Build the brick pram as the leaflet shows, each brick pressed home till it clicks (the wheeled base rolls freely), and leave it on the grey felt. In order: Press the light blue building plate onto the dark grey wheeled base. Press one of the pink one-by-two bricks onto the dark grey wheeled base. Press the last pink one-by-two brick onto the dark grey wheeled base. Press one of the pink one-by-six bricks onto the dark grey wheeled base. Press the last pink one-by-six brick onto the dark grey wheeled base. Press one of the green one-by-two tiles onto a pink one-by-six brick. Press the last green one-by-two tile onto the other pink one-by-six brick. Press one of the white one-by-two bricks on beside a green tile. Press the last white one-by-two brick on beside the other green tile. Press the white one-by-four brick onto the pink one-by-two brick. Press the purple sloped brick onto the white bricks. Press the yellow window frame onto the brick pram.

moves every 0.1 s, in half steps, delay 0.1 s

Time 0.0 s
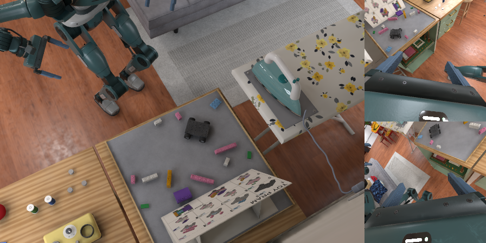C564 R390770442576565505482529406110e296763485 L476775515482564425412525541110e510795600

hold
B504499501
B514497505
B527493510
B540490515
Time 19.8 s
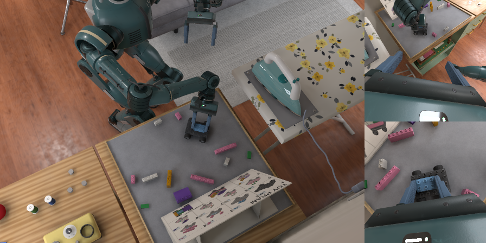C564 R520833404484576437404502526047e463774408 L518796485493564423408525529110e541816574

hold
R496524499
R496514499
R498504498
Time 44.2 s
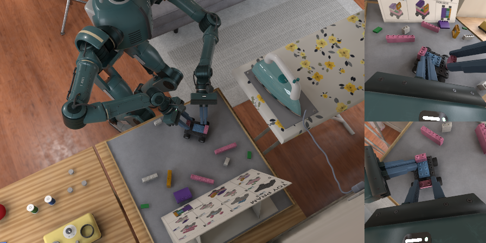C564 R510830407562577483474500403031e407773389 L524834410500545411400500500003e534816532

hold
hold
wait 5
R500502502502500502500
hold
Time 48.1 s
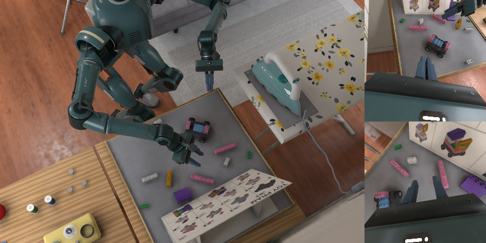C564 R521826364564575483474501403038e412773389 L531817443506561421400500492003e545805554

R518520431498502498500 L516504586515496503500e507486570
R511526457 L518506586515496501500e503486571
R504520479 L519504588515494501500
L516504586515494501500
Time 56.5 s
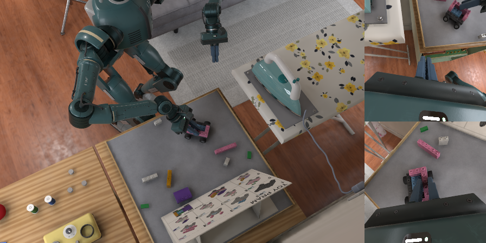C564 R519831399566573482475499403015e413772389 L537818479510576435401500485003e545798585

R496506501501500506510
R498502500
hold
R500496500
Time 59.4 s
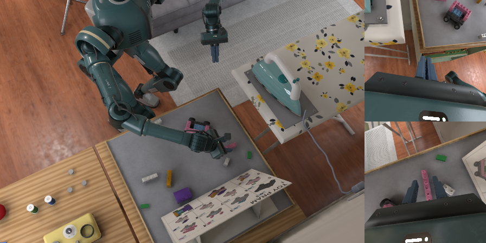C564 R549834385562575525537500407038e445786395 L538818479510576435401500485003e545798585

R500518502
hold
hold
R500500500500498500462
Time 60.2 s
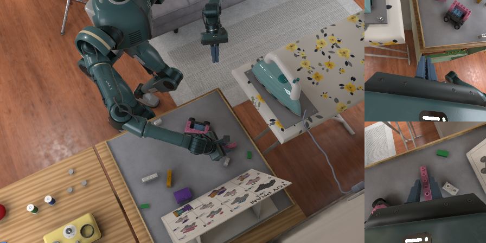C564 R549839385562574525538500408019e445788395 L538818479510576435401500485003e545798585

hold
hold
hold
R500470500e498478498
R498440502500502500500
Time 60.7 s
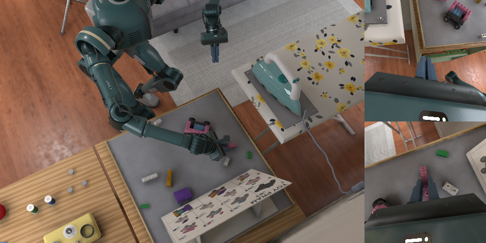C564 R549838385562575525538500408015e445788395 L538818479510576435401500485003e545798585

R490426510500508500500
R479434519500514500500
R465444530500522500500
R452462545500528500500
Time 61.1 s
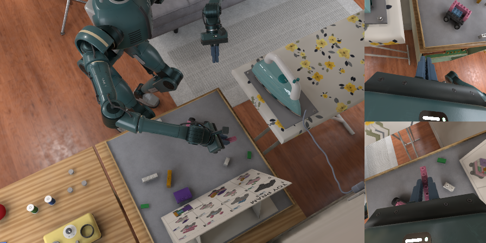C564 R546823388564574520531499405015e440779393 L538818479510576435401500485003e545797585

R445482551500532500500
R443494551502534502500e444452498
R446500553502534502500e453458502
R446500554502536502500
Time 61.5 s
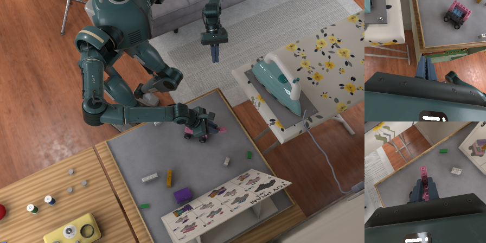C564 R535820399567574504507499400015e425769391 L538818479510576435401500485003e545798585

R445502551502536500500
R448504546502534500500
R460510535500528500500
R474514522500524500500
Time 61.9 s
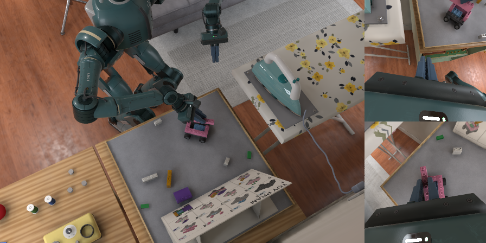C564 R524820409566574488482500402015e418764391 L538818479510576435401500485003e545798585

R488512511
hold
hold
hold
hold
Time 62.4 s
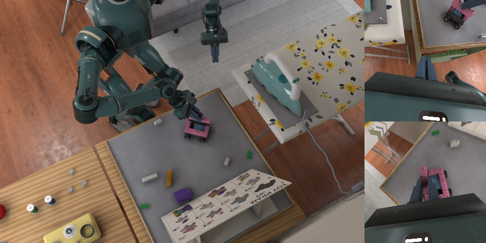C564 R521822411565574483474500403015e419765391 L538818479510576435401500485003e545798585

hold
R500500500500502500500
hold
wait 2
R500508500
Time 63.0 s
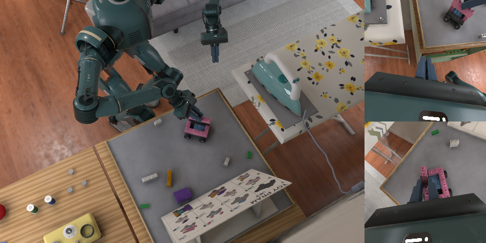C564 R521822411565574482473500404015e419765391 L538818479510576435401500485003e545798585

R500518500
R500524500
R500524500e504500499
R500520498e506500501
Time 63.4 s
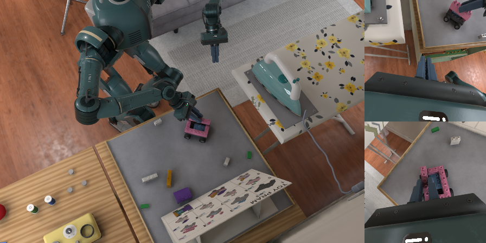C564 R521826411565574482474500404015e420766391 L538818479510576435401500485003e545798585

R502512498
hold
R500502500
hold
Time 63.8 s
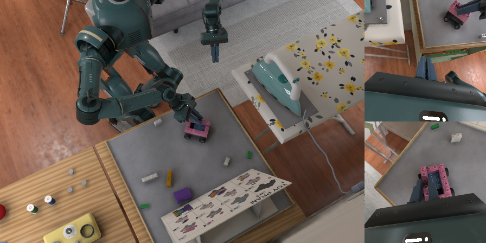C564 R521829411565574482474500404015e420767391 L538818479510576435401500485003e545798585

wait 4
R500500500502498500500
R500500498
R500502498
R500504500
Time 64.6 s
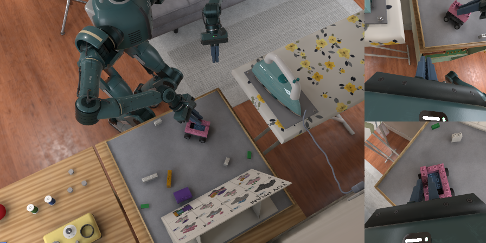C564 R521829411565574483474501403015e420767391 L538818479510576435401500485003e545798585

R500508500500500502500
R500512500
R500516500
R500520500500500502500
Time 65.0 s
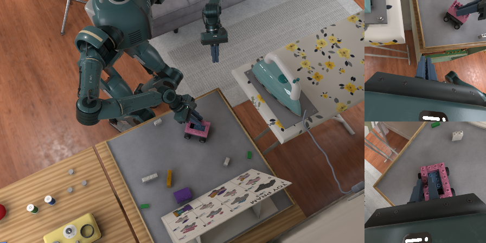C564 R522830411565574483474501403015e420767391 L538818479510576435401500485003e545798585

R498528500
R498532500
R496530501
hold
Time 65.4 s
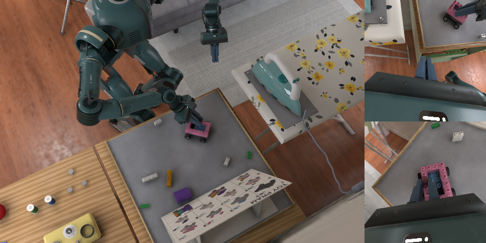C564 R522831411566573483474500403015e421768390 L537818479510576435401500485003e545798585

hold
R494516501502500508500
R494506501502500508510
R498502500
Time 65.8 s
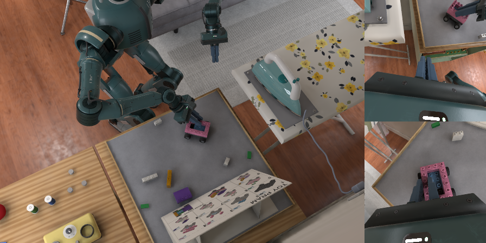C564 R521831411565574483474500403015e420768390 L538818479510576435401500485003e545798585

hold
hold
hold
hold
R499468496
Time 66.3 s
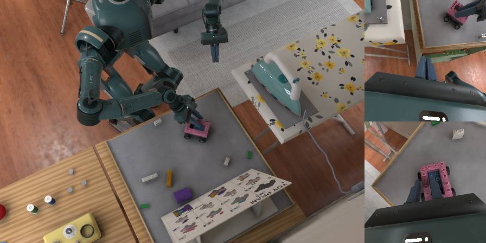C564 R521831411564575483474500403025e421768390 L538818479510576435401500485003e545798585

R494444489500498500513e478476505
R476456462500494500500e449488501
R457484434500492500500
R447502417502490500500e409544495
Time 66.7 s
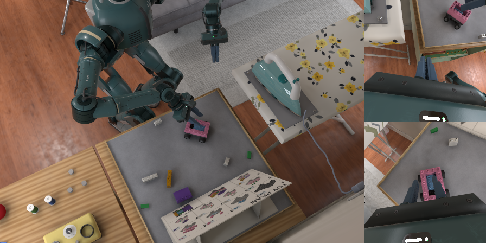C564 R519823407564575484476500403038e415765391 L538818479510576435401500485003e545798585

R447506415500490500500
R445508414500490500500
R445506414500490500500
R445508416500490500500
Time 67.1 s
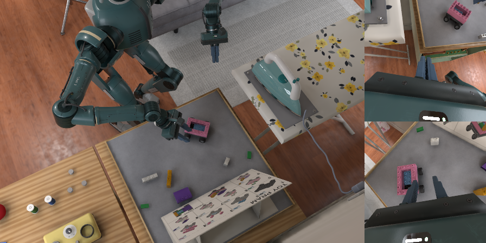C564 R508824389565575490483501401038e397774391 L538818479510576435401500485003e545798585

R447508415498490500500
R447508415498490500500
R445506416498488500500
R445508416500488500500
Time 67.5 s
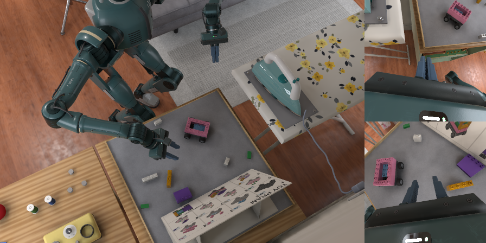C564 R496825371566575494491501400038e387780393 L538818479510576435401500485003e545798585

R447508415500490498500
R445508416498490500500
R445506416498490500500
R447508415500490500500
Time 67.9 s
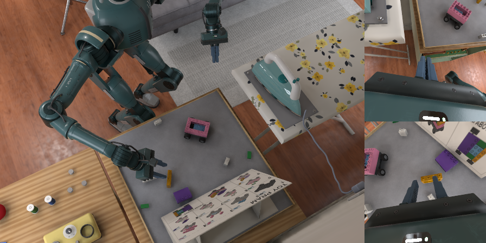C564 R484827353567575500499501400038e384781394 L538818479510576435401500485003e545798585

R447508415500490500500e533488491
R447510417498490500500
R450512421498490500500
R461522441500492500500
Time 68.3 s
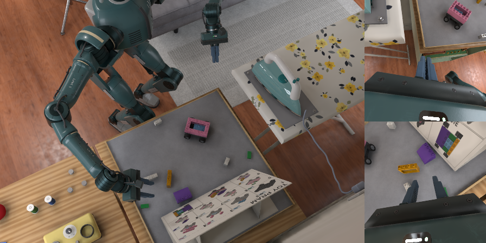C564 R472828335567574505506501400038e391780392 L538818479510576435401500485003e545797585

R478526462
R488518482498500500500
hold
hold
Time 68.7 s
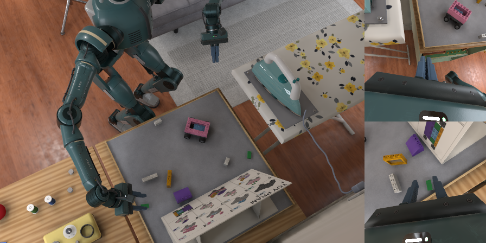C564 R466833326567574507510501401038e400781390 L538818479510576436401500485003e545798585

hold
hold
R503520495500498500500
R505538493
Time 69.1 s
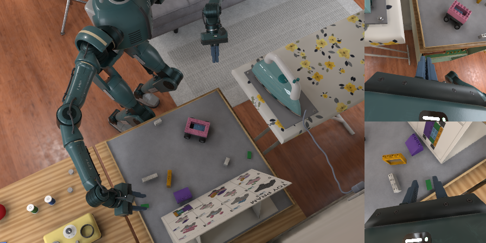C564 R466833326567574507510500401038e399781390 L538818479510576435401500485003e545798585

R505542493
R503532495
R502520498
hold
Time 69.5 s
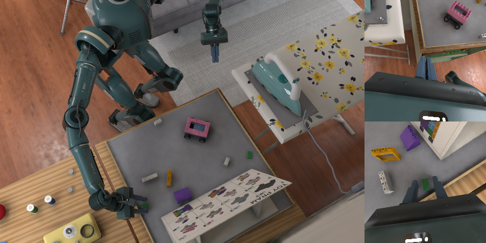C564 R467841324566574508511500401038e404785389 L538818479510576435401500485003e545798585

hold
R500498500500500500462
hold
hold
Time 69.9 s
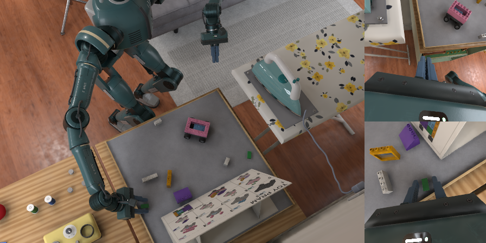C564 R467841324566574507511500401030e405785389 L538818479510576435401500485003e545798585

hold
hold
hold
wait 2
R500466500
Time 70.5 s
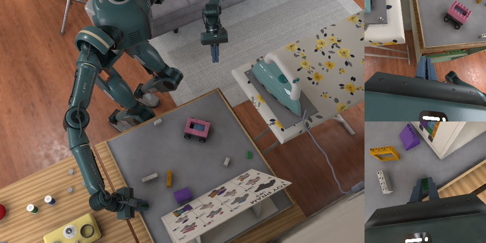C564 R467841324566574507511500401015e405785389 L538818479510576435401500485003e545798585

R503434503
R512418518500502500500
R526426535500504500500
R543446556500508500500
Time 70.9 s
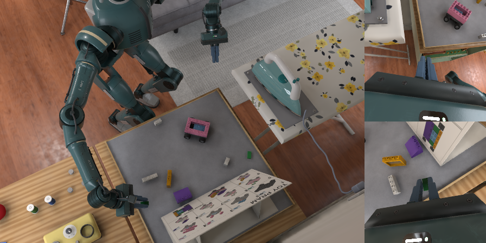C564 R468830326566574507510500401015e400781390 L538818479510576435401500485003e545798585

R557468574500510500500
R565486584500512500500e462496512
R566496588500512500500e475498507
R566498588500512500500e487498505
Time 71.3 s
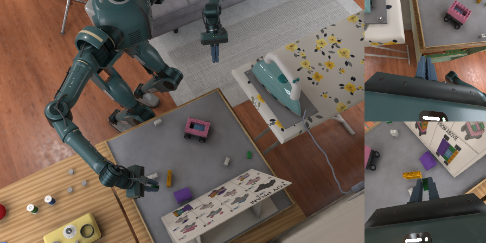C564 R479822340566575502503500400015e390778392 L538818479510576436401500485003e545798585

R566500588502512500500e500496500
R566498588502512498500e508492498
R566500588500512500500e519494494
R565500586500512500500e529490492
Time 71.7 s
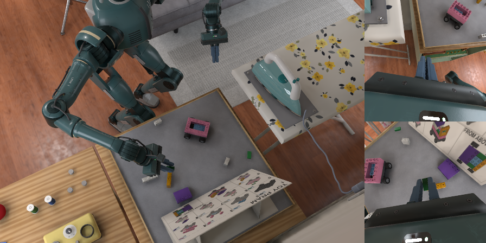C564 R494822359566575496494500400015e389777393 L538818479510576435401500485003e545798585

R565502586502512500500e541478491
R565498586502512500500
R564498587500514500500
R564500587500514500500
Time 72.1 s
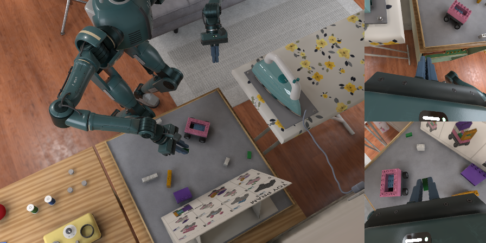C564 R508822378566575490485500401015e398773391 L538818479510576436401500485003e545798585

R560504581502512500500
R549510565502510500500e568474502
R534516546
R518510525500504498500
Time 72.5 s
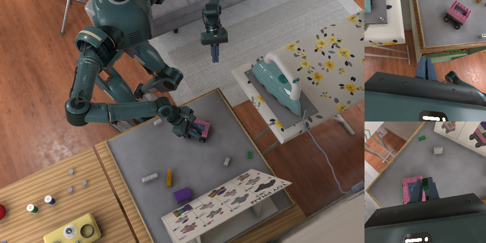C564 R521823395564575484476500403015e413767390 L538818479510576436401500485003e545798585

hold
hold
R500500498
hold
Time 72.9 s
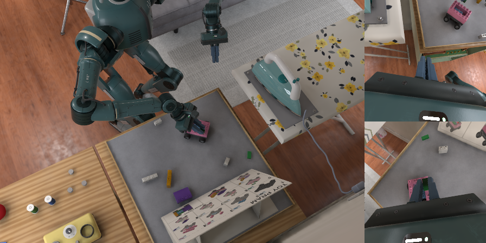C564 R523824398565574483475500403015e416767390 L538818479510576435401500485003e545798585

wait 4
R497508503
R493516506502500500500
hold
R498504500
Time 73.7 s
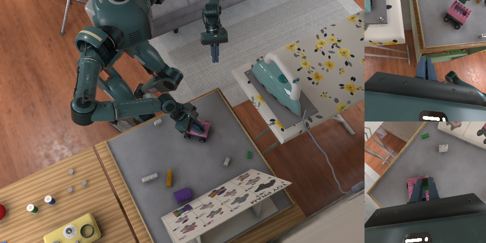C564 R522826398565574483474500403015e416767390 L538818479510576435401500485003e545798585

hold
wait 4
R500502500
hold
R500502500
